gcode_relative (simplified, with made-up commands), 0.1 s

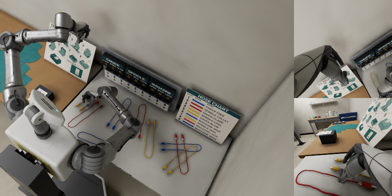R 493 183 35, -62 18 -77, 28 96 0, 11, tips 17 32 122, 18 70 124, 7 47 80, -11 43 71. L 631 239 526, 0 0 -100, -100 0 0, 11, tips 16 -31 122, 18 -70 124, 7 -47 80, -10 -44 72. Base. Camera -208 -598 1715, 50 22 -84, 52 -85 8

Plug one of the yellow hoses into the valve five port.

T1 G91 G1 X-8.5 Y2.4 Z-7.9 A0.0 B0.0 C0.2 S10.6
T2 G91 G1 X0.0 Y0.0 Z0.0 A0.0 B0.0 C0.0 S10.9
